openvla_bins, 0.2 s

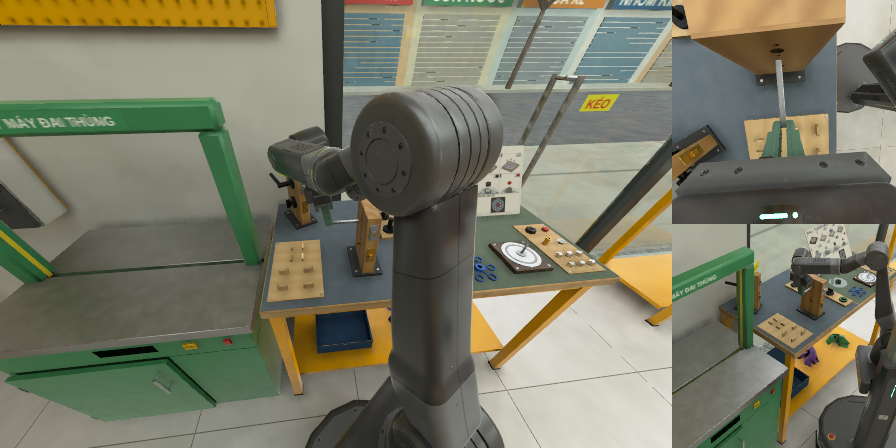R -23 -12 666, 17 77 62, 11 61 -79, 7. Base. Head 47 38. Camera 589, 0 -79 -61

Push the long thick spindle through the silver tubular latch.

132 127 128 128 127 127 0 128 128 128 128 128
